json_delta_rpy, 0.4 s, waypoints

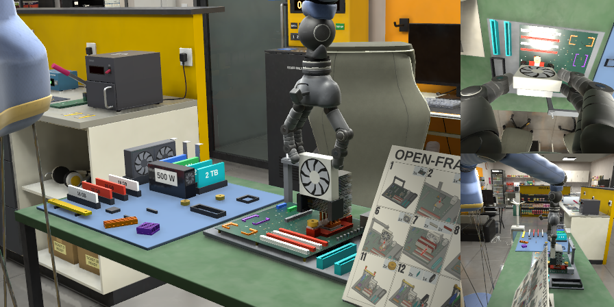R 498 -603 203, -2 1 -100, 42 91 0, 84, tips 0 -56 176, 15 48 178, -15 55 178. Base. Camera -961 -948 577, 91 34 -24, 34 -94 -4

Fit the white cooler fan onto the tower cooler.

{"arm": {"position": {"x": 0.0, "y": 0.0, "z": -22.0}, "rotation": {"roll": -0.2, "pitch": -1.0, "yaw": -0.7}, "grip": 0.46, "thumb": {"thumb_x": 0.0, "thumb_y": 3.7, "thumb_z": -0.1}, "index": {"index_x": 0.0, "index_y": -1.6, "index_z": 0.0}, "middle": {"middle_x": 0.0, "middle_y": -5.9, "middle_z": -0.1}}}
